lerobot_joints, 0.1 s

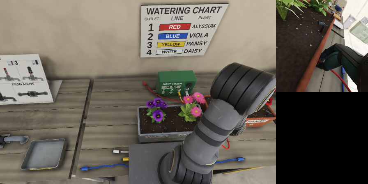R joints 20 22 -39 140 -4 -9 53, 239 -314 890, 24 8 -97, -12 -99 -11, 9, tips 12 28 105, 19 49 106, 5 50 105. Torso joints 595. Base. Head -3 53. Camera 12 154 1559, 60 -3 -80, -5 -100 0
{"j1.pos": 20.2, "j2.pos": 22.4, "j3.pos": -38.6, "j4.pos": 140.4, "j5.pos": -4.4, "j6.pos": -9.1, "j7.pos": 53.5, "grip.pos": 12, "thumb_x.pos": 12.0, "thumb_y.pos": 27.6, "thumb_z.pos": 104.7, "index_x.pos": 19.0, "index_y.pos": 48.7, "index_z.pos": 106.4, "middle_x.pos": 5.4, "middle_y.pos": 50.5, "middle_z.pos": 104.9, "t1.pos": 595.0, "forward.pos": 0.0, "left.pos": 0.0, "turn_left.pos": 0.0, "pan.pos": -2.8, "tilt.pos": 53.4}

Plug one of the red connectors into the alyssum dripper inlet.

{"j1.pos": 20.2, "j2.pos": 22.4, "j3.pos": -38.5, "j4.pos": 140.3, "j5.pos": -4.4, "j6.pos": -9.1, "j7.pos": 53.5, "grip.pos": 0, "thumb_x.pos": 17.0, "thumb_y.pos": 49.4, "thumb_z.pos": 96.6, "index_x.pos": 16.9, "index_y.pos": 33.8, "index_z.pos": 100.7, "middle_x.pos": 4.9, "middle_y.pos": 42.9, "middle_z.pos": 101.7, "t1.pos": 595.0, "forward.pos": 0.2, "left.pos": 0.0, "turn_left.pos": 0.0, "pan.pos": -2.9, "tilt.pos": 53.4}
